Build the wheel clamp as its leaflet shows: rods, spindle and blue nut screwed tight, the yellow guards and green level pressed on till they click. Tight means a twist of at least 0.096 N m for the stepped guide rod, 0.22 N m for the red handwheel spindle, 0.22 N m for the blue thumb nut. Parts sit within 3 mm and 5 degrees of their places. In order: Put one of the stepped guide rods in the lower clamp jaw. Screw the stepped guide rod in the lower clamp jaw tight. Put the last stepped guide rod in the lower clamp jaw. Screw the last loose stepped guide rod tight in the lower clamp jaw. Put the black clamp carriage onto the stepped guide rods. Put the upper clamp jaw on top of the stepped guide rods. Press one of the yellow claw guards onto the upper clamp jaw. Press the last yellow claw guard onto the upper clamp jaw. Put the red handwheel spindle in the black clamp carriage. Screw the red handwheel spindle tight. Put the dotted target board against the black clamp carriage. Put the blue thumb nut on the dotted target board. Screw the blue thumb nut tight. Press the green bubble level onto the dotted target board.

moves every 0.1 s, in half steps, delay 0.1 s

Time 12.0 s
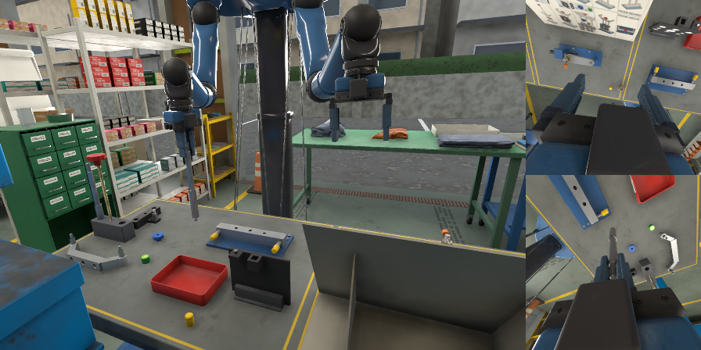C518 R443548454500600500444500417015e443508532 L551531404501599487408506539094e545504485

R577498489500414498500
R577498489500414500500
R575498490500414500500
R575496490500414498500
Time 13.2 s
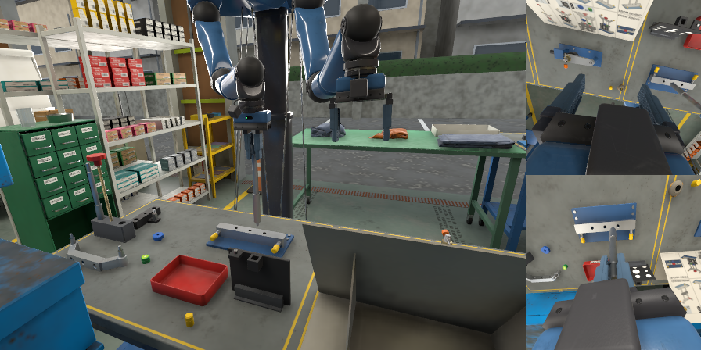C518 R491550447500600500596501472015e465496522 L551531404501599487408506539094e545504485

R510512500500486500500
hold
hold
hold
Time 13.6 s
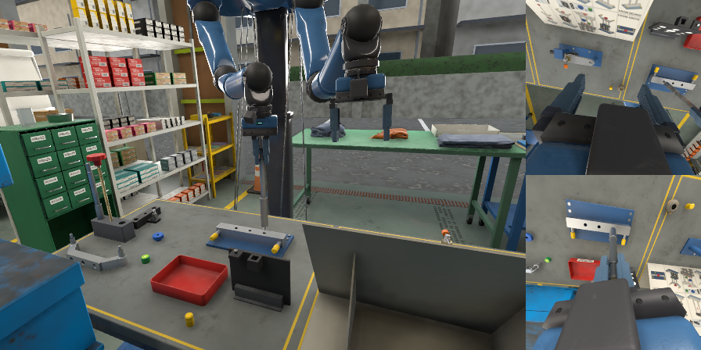C518 R496554446500600500600500493015e466495521 L551531404501599487408506539094e545504485

R500498502
R498502502
R496504501
R496506501
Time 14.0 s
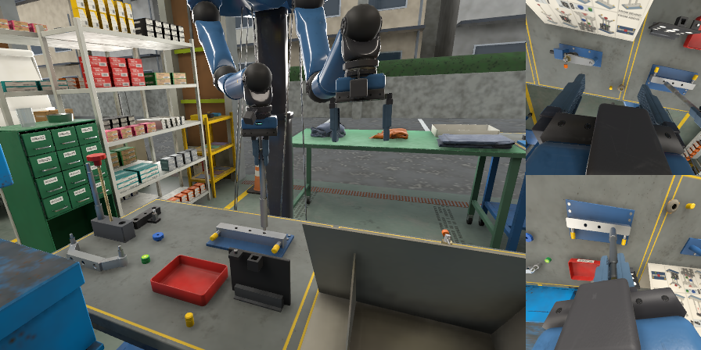C518 R496555446500600500600500493015e466495521 L551531404501599487408506539094e545504485

R498506500
R500508502
R500508502
R500506502
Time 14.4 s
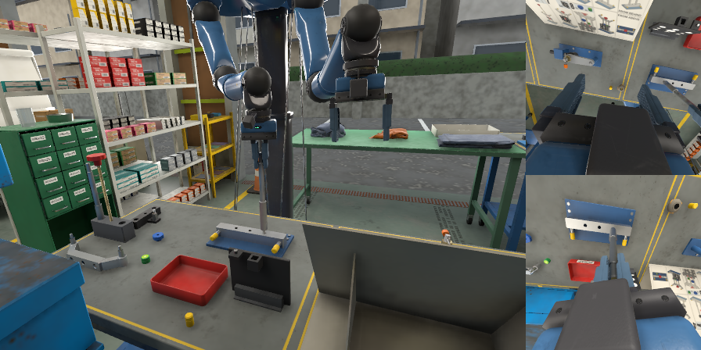C518 R495557446500600500600500493015e466495521 L551531404501599487408506539094e545504485

R500506500
hold
hold
R500494502
R500492502500506500500
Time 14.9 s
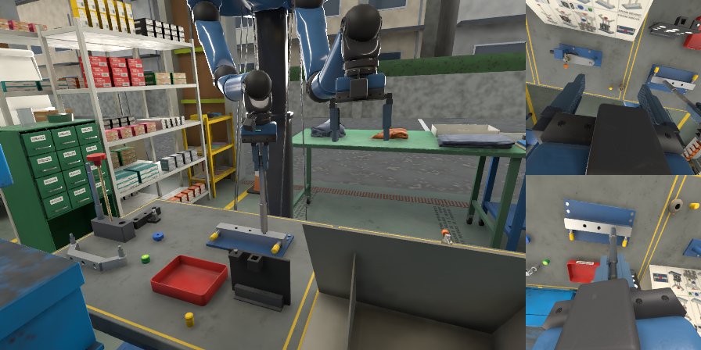C518 R495559446500600500600500493015e466495520 L551531404501599487408506539094e545504485

R500492502500544500500
R500492502500586500500
R500492502500606500500
R500492502500610500500
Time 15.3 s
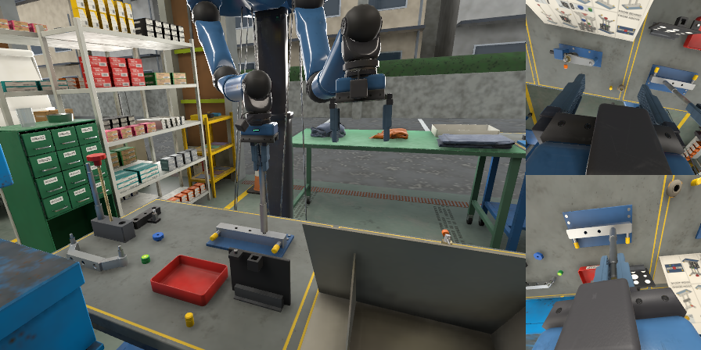C518 R495559446500600500592500460015e466495521 L551532403501599487408506539094e545504485

R500492502500608502500
R500492502500608502500
R500492502500610500500
R500492502500610500500
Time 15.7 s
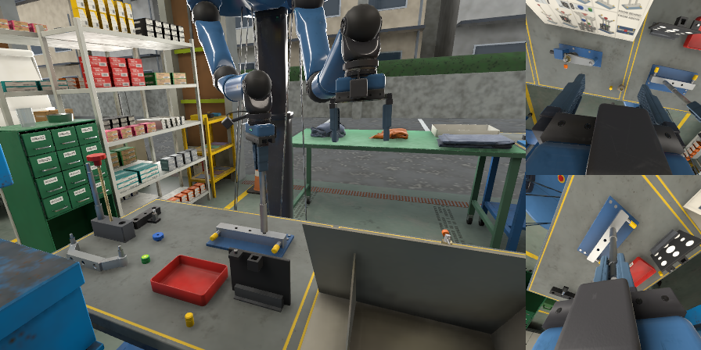C518 R495559446500600500533500406015e466495521 L551531403501599487408506539094e545504485

R500492502500608500500
R500492502500608500500
R500492502500610500500
R500492502500610500500
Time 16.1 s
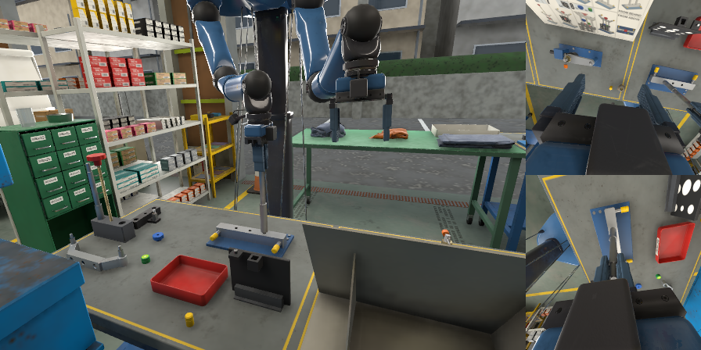C518 R495559446500600500462500407015e466495521 L551531403501599487408506539094e545504485

R500492502500608500500
R500492500500608500500
R500492500500610500500
R500492502500610500500
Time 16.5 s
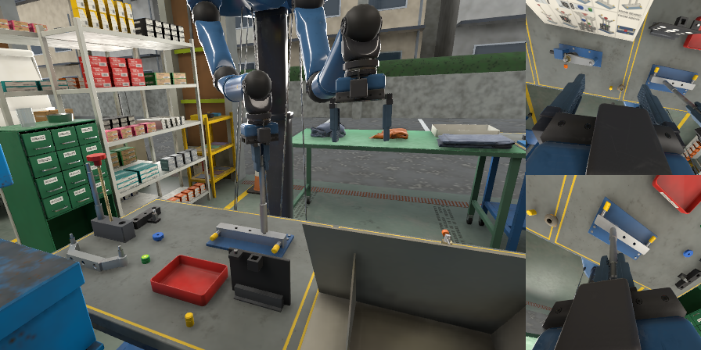C518 R495559446500600500403500475015e466495521 L551531403501599487408506539094e545504485

R500492500500608500500
R500492500500608500500
R500492502500610500500
R500492500500610500500
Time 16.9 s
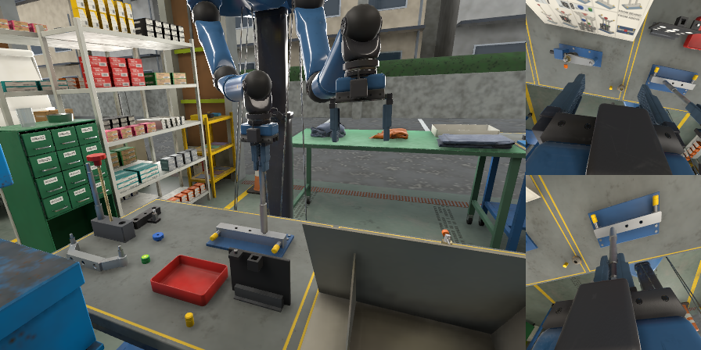C518 R495559446500600500411500545015e466495521 L551531403501599487408506539094e545504485

R498492500500608500500
R498492502500608500500
R498492502500610500500
R498492502500610500500
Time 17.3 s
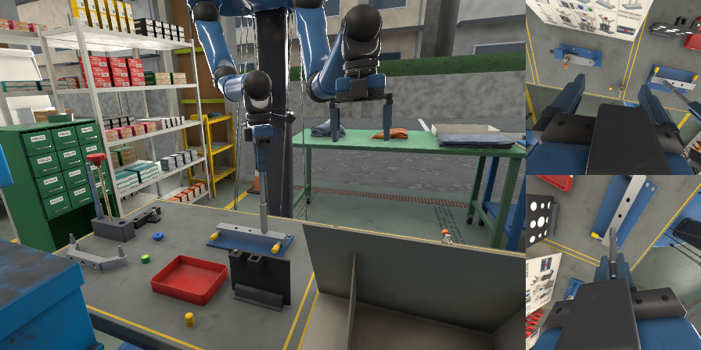C518 R495559446500600500483500599015e466495521 L551531403501599487408506539094e545504485

R498492502500608500500
R498492502500600500500
R498492502500564500500
hold
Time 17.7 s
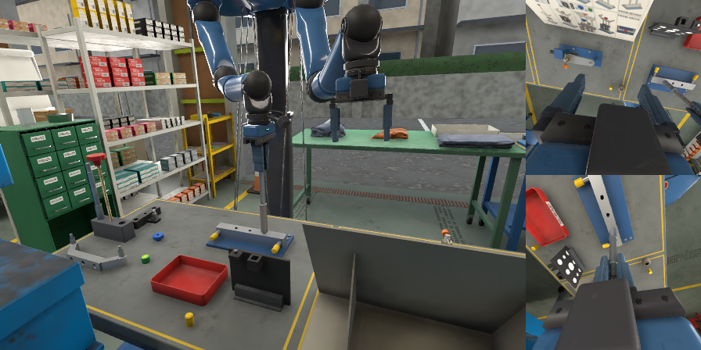C518 R495559446500600500559500581015e466495521 L551531403501599487408506539094e545504485

hold
R498492502500500500500
hold
R498496502
hold
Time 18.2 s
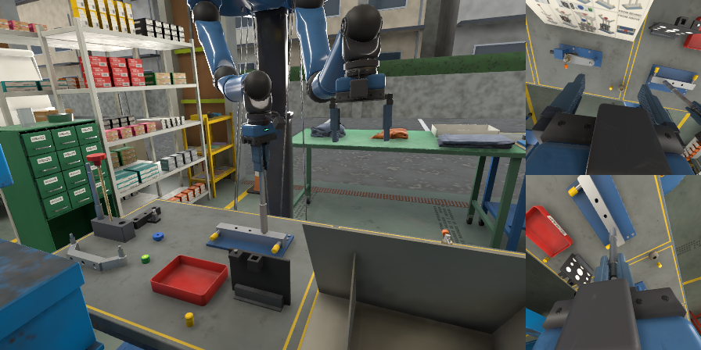C518 R495559446500600500567500574015e466495521 L551531403501599487408506539094e545504485

hold
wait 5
R500496502500500500514
R500498502500500500509
hold
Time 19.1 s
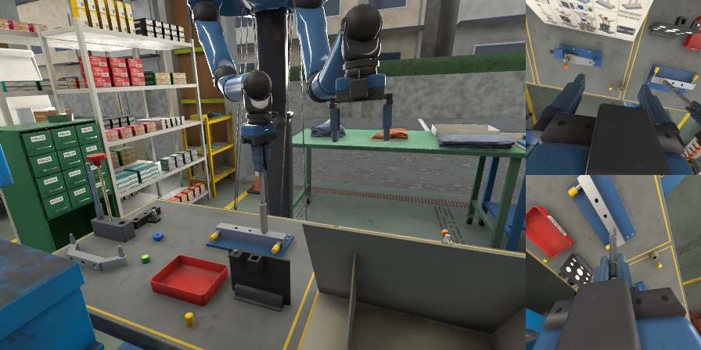C518 R495559446500600500567500574015e466495521 L551531404501599487408506539094e545504485

hold
hold
hold
hold
R498500500500472500500
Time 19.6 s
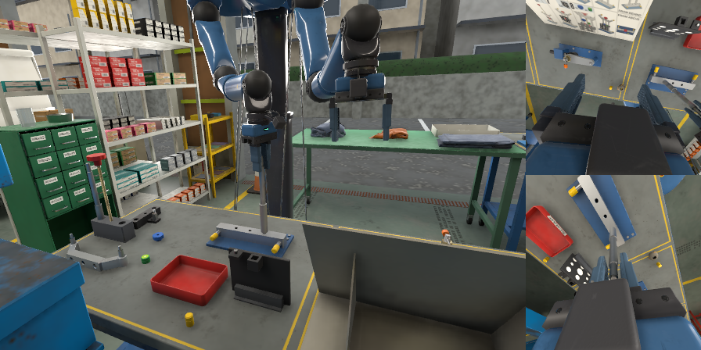C518 R495559446500600500567500574024e466495521 L551531404501599487408506539094e545504485

R498496500500426500500
R498496502500400500500
R500498502500392500500
R500500500500390500500
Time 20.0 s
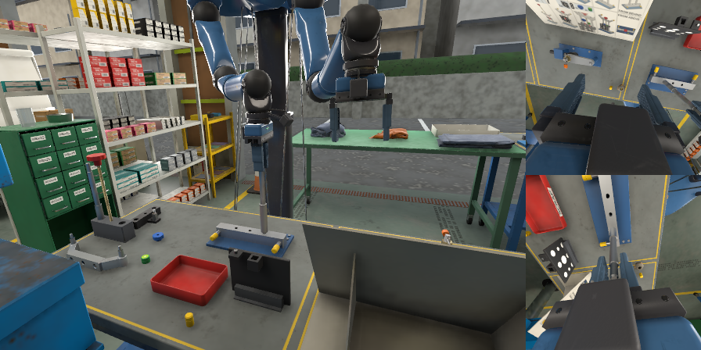C518 R495558446500600500536500593024e466495521 L551531404501599487408506539094e545504485

R500498500500392500500
R500498500500392500500
R500498500500390500500
R500498500500390500500
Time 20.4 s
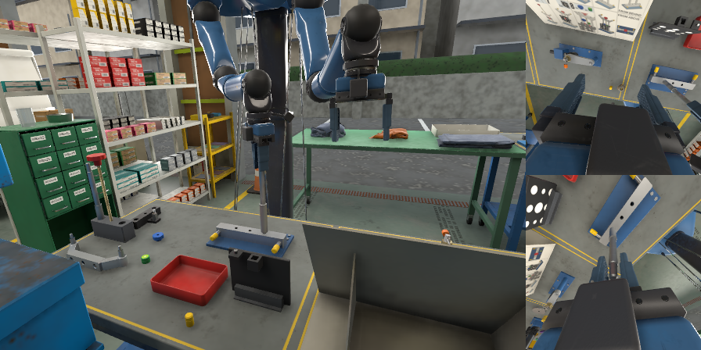C518 R495558446500600500447500585024e466495521 L551531404501599487408506539094e545504485

R500500502500392500500
R500500502500392500500
R500498500500392500500
R500498500500392500500
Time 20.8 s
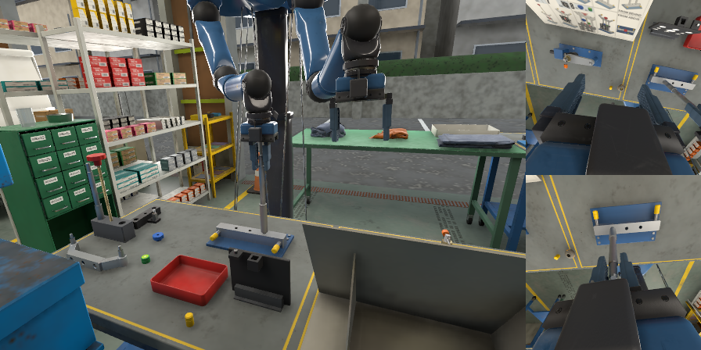C518 R495558447500600500402500519024e466495521 L551531404501599487408506539094e545504485

R500500500500390500500
R500500500500390500500
R500498500500392500500
R500498502500392500500
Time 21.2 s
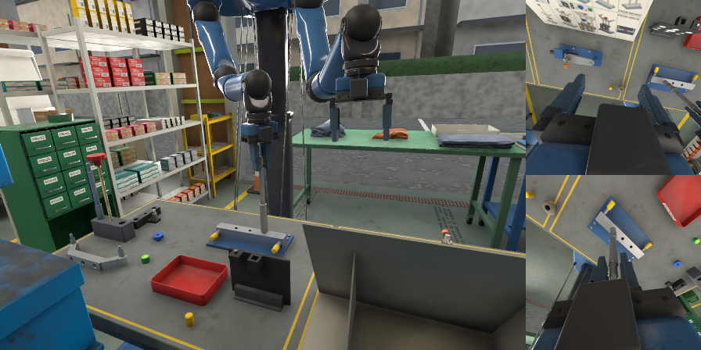C518 R495558446500600500420500440024e466495521 L551531404501599487408506539094e545504485

R500498502500390500500
R500500500500390500500
R500500500500392500500
R500498500500392500500
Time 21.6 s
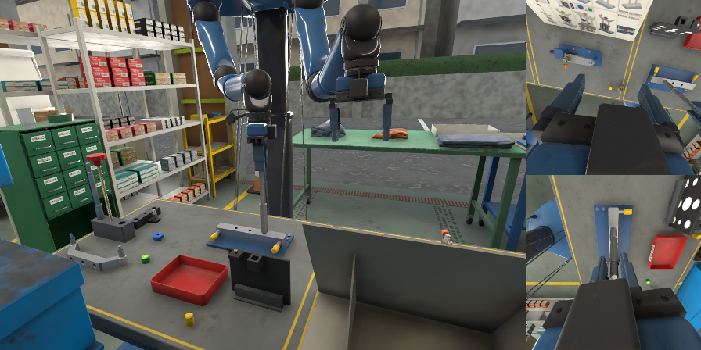C518 R495558447500600500490500401024e466495521 L551531404501599487408506539094e545504485

R500498500500392500500
R500498500500392500500
R500500502500390500500
R500500500500390498500
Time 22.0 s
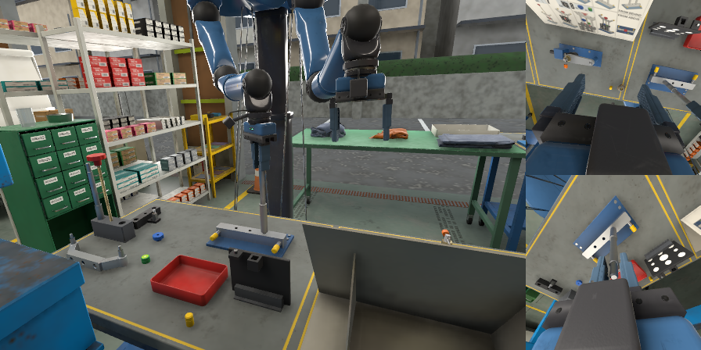C518 R495558446500600501566501425024e466495520 L551531404501599487408506539094e545504485

R500500500500392498500
R500498500498420500500
R500498502498464500500
R500500502500492500500
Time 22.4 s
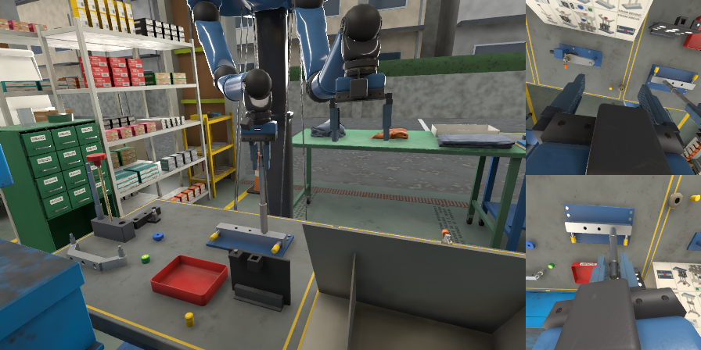C518 R495558446500600500599500489024e466495521 L551531404501599487408506539094e545504485

R498500500500500500476
hold
hold
hold
